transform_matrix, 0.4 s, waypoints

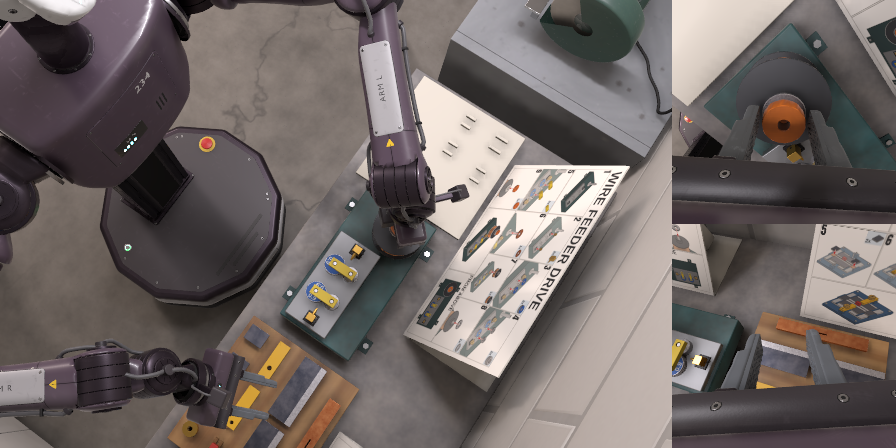R 542 -250 219, 68 25 -69, 35 -94 0, 40. L 562 138 131, -1 0 -100, 70 -72 0, 45. Base. Camera 633 -167 1401, -13 18 -97, 82 57 0
right matrix: 0.645 0.346 0.681 0.542 0.238 -0.938 0.252 -0.250 0.726 -0.001 -0.687 0.219; gripper: 0.040
left matrix: 0.717 0.697 -0.007 0.562 0.697 -0.717 -0.004 0.138 -0.008 -0.002 -1.000 0.131; gripper: 0.045
base: 0.000 0.000 0.000

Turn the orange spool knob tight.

right matrix: 0.645 0.346 0.681 0.542 0.238 -0.938 0.251 -0.250 0.726 0.000 -0.688 0.219
left matrix: -0.086 0.996 -0.010 0.561 0.996 0.086 0.000 0.139 0.000 -0.010 -1.000 0.131
